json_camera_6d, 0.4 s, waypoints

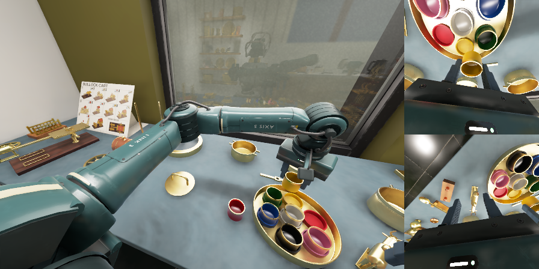R 334 209 200, 15 76 63, -72 -35 59, 52. L 274 133 403, 15 77 62, -67 -38 63, 45. Base. Camera 417, 0 -86 -51
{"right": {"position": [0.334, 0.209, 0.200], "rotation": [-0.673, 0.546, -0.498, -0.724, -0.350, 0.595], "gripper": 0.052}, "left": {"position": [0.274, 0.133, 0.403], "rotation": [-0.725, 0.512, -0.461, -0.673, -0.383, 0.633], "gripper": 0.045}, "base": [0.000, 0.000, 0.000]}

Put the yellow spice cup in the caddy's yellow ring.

{"right": {"position": [0.334, 0.209, 0.200], "rotation": [-0.673, 0.547, -0.498, -0.724, -0.349, 0.595], "gripper": 0.052}, "left": {"position": [0.288, 0.151, 0.394], "rotation": [-0.736, 0.506, -0.450, -0.660, -0.387, 0.644], "gripper": 0.036}, "base": [0.000, 0.000, 0.000]}
